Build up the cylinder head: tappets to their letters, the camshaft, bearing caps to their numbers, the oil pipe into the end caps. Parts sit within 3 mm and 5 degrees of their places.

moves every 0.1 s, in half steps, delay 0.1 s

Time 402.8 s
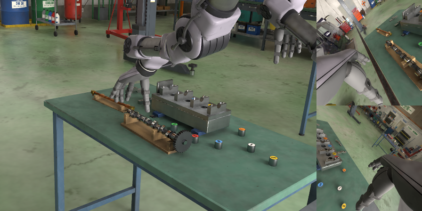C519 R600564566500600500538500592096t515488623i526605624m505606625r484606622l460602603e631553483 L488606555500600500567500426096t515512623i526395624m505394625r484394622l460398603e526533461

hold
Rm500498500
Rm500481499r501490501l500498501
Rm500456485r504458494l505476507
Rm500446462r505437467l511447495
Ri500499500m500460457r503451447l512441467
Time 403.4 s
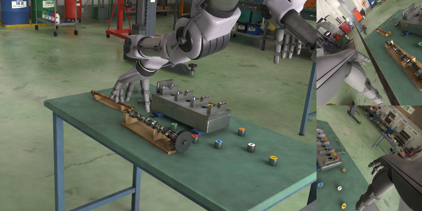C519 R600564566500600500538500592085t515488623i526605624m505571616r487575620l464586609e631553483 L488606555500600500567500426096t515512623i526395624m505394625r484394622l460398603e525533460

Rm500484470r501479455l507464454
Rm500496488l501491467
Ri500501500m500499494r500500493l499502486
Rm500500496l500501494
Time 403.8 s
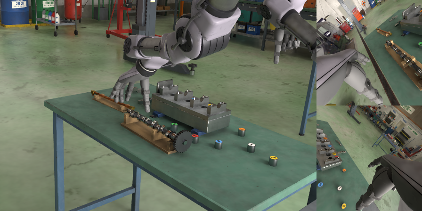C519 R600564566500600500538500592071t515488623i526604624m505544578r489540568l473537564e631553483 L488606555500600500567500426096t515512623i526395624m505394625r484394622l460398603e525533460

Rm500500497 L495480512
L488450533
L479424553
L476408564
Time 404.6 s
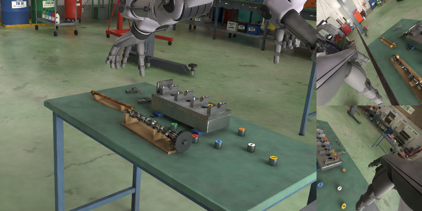C519 R600564566500600500538500592071t515488623i526605625m505543575r489540566l473538560e631553483 L482581572500600500567500426096t515512623i526395624m505394625r484394622l460398603e517515474

L493470520
hold
hold
hold
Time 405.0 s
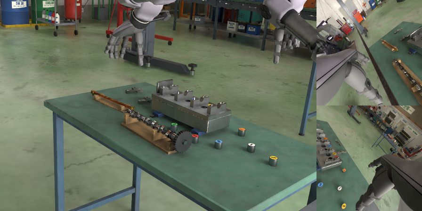C519 R600564566500600500538500592071t515488623i526605625m505543575r489540566l473538560e631553483 L481575576500600500567500426096t515512623i526395624m505394625r484394622l460398603e512503480

hold
B504500501
L500500500 B514502505
B528503510
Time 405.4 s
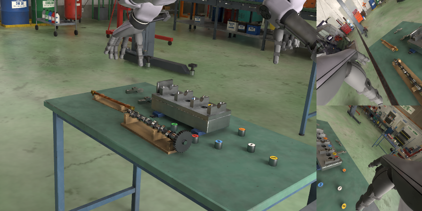C519 R599564567500600500538500593071t515488623i526605625m505543575r489540566l473538560e631553483 L480576576500600500567500426096t515512623i526395624m505394625r484394622l460398603e512503480

B541505515
B551506518
B556507520
B560508522
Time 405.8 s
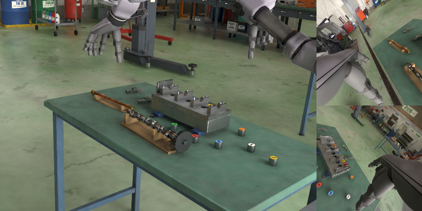C519 R579564579500600500534500594071t515488623i526605625m505543575r489540566l473538560e617553496 L459575583500600500571500429096t515512623i526395624m505394625r484394622l460398603e498503487

B560508522
B557507520
B549506517
B539505514
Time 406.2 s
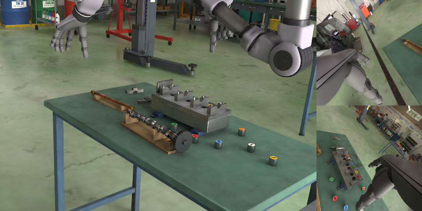C519 R549563595500600500527500596071t515488623i526605625m505543575r489540566l473538560e592553514 L429575591500600500575500434096t515512623i526395624m505394625r484394622l460398603e474503498

B527503510
B514501505
hold
hold
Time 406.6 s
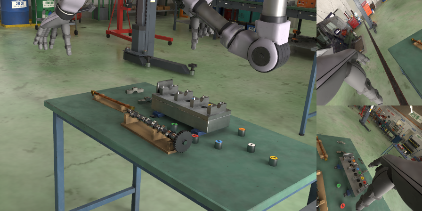C519 R537563601500600500525500597071t515488623i526605625m505543575r489540566l473538560e580553523 L418575594500600500577500436096t515512623i526395624m505394625r484394622l460398603e463503503

hold
hold
hold
hold
R500504500 L500504500e500504500
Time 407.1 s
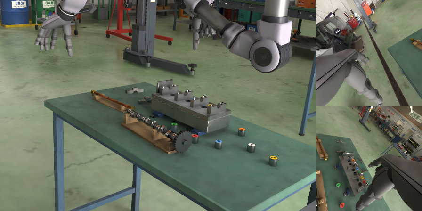C519 R538564600500600500525500597071t515488623i526605625m505543575r489540566l473538560e581553523 L419575594500600500577500436096t515512623i526395624m505394625r484394622l460398603e463503503

R500516500e500516500 L500516500e500516500
R500532500e500532500 L500532500e500530500
R500546500e502542498 L500546500e492522505
R500554500e504542496 L498554500e488516507
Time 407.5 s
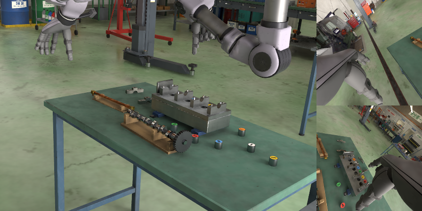C519 R538569601500600500525500597071t515488623i526605625m505543575r489540566l473538560e581557522 L419580594500600500577500436096t515512623i526395624m505394625r484394622l460398603e463507503

R500552500e502544496 L498550500e494528504
R500542500e500542500 L500544500e500542500
R500542500e500542500 L500544502e500544500
R500544500e500544500 L500544502e500544500
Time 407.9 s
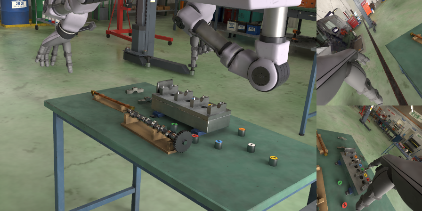C519 R538580601500600500525500597071t515488623i526605625m505543575r489540566l473538560e581566522 L419591594500600500577500436096t515512623i526395624m505394625r484394622l460398603e462513504

R500542500e498544500 L498542502e500544500
R500534500e496542504 L498534502e508562495
R500522500e496532504 L500522500e512562493
Re496514502 Le508530495
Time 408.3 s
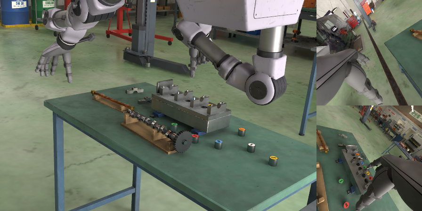C519 R538588600500600500525500597071t515488623i526605625m505543575r489540566l473538560e581576522 L418600594500600500577500436096t515512623i526395624m505394625r484394622l460398603e462524503

L500500502
hold
hold
hold
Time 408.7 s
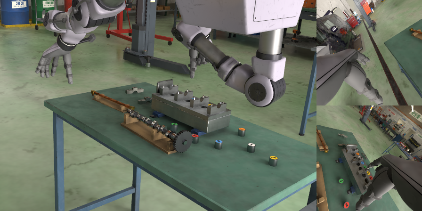C519 R538588600500600500525500597071t515488623i526605625m505543575r489540566l473538560e581578523 L419600594500600500577500436096t515512623i526395624m505394625r484394622l460398603e463527503

R489534509500502498500t500503501i500497501
R479570519500502496500t500506501i499494501
R472598526498502496500t500509501i499491501
R468608530498504494500t500510500i499490500
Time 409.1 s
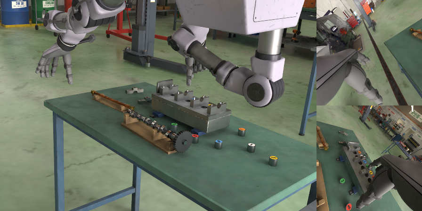C519 R535598603502600500526500597064t515492624i525600626m505543575r489540566l473538560e579578522 L419600594500600500577500436096t515512623i526395624m505394625r484394622l460398603e463527503

R466614530500506494500t500510500i499491500
R466610528500504496500t500505500i499491500
R472602526500502496500t500506500i500496500
R475588524500502496500t500502500i500501500
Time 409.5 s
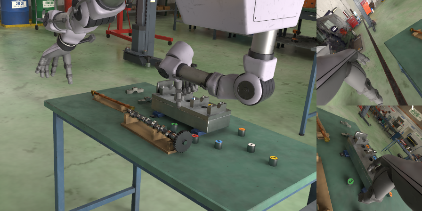C519 R529622610506600498529500596048t515503624i524588626m505543575r489540566l473538560e573578525 L419600594500600500577500436096t515512623i526395624m505394625r484394622l460398603e463527503

R481566517500502498500t500510500i500493500m500500499r500501499l500500499
R487546511500502498500t500501500i500499500r500501500
R494524504t500505500i500496500
Rt500498500i500501500
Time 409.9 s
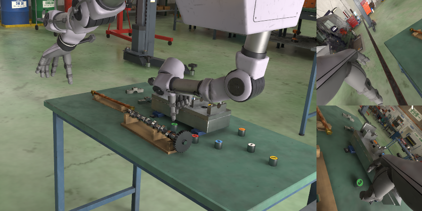C519 R525635613509600497531500595040t515509624i524585626m505543574r489540566l473538559e567577529 L419600594500600500577500436096t515512623i526395624m505394625r484394622l460398603e463527503

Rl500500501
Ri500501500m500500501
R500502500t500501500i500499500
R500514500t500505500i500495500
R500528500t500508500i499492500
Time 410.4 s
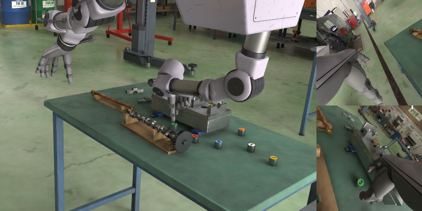C519 R525636613509600497531500595040t515508624i524584626m505543575r489541566l473538560e567577529 L419600594500600500577500436096t515512623i526395624m505394625r484394622l460398603e463527503

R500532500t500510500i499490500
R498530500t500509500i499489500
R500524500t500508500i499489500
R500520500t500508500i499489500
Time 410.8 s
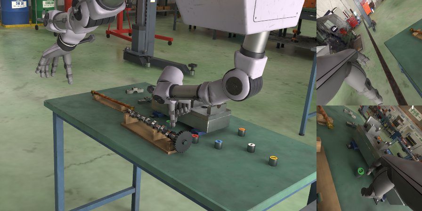C519 R525643613509600497531500595023t515519624i523571626m505543575r489541566l473538560e566577530 L419600594500600500577500436096t515512623i526395624m505394625r484394622l460398603e463527503

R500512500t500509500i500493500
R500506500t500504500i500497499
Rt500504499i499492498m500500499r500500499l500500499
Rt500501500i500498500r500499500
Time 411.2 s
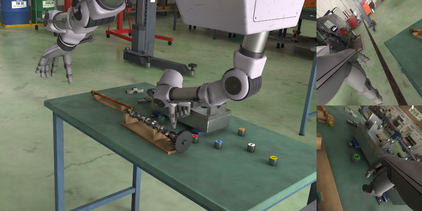C519 R525645613509600497531500595010t515527624i522562625m505543575r489541566l473538560e565577530 L419600594500600500577500436096t515512623i526395624m505394625r484394622l460398603e463527503

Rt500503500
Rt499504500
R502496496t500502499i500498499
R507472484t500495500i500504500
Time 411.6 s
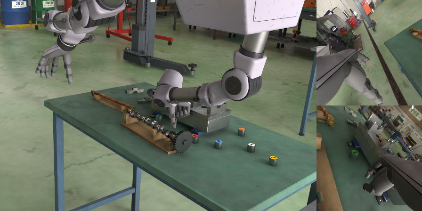C519 R525645613509600497531500595006t515531624i522560626m505543574r489540566l473538559e565577530 L419600594500600500577500436096t515512623i526395624m505394625r484394622l460398603e463527503

R516448463t500484501i502516501
R528442432t500478501i502524501l500500501
R540450407500500502500t500482500i502519500m500500501
R560462398502504504500
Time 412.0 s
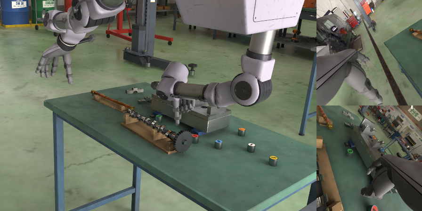C519 R529635602508600497531500595032t515514625i523579626m505543574r489540566l473538559e571578521 L419600594500600500577500436096t515512623i526395624m505394625r484394622l460398603e463527503

R576474405505512508500
R596498428507520516500
R609520447510524523500
R604530461510524523500
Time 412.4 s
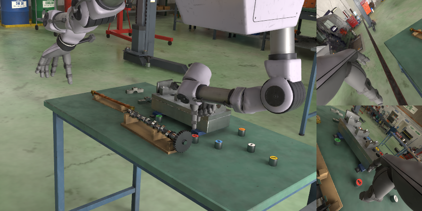C519 R546632584499600502541499591042t515507624i524585626m505543575r489540566l473538560e586575500 L418600594500600500577500436096t515512623i526395624m505394625r484394622l460398603e463527503

R588528470509522519500
R561526480507516514500
R539524487503510510500
R518514493
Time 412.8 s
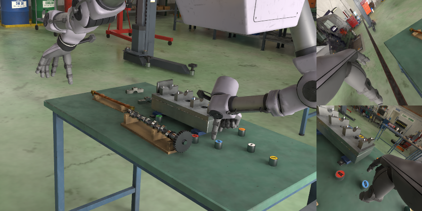C519 R563638578486599509553500585042t515507624i524585626m505543575r489540566l473538560e607567493 L419600594500600500577500436096t515512623i526395624m505394625r484394622l460398603e463527503

hold
hold
hold
R500516502t500502500i500499500
R498530500502500500500t500506500i500496500
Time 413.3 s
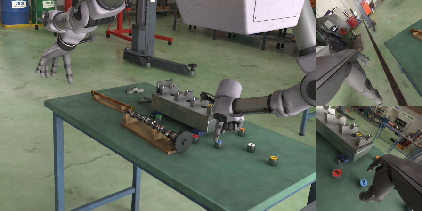C519 R564639577485598509554501584042t515507624i524585626m505543575r489540566l473538560e609566493 L419600594500600500577500436096t515512623i526395624m505394625r484394622l460398603e463527503

R498530500t500509500i499492500
R498522500t500510500i499490500
R500512502t500509500i499490500
R500504500t500508500i499490500
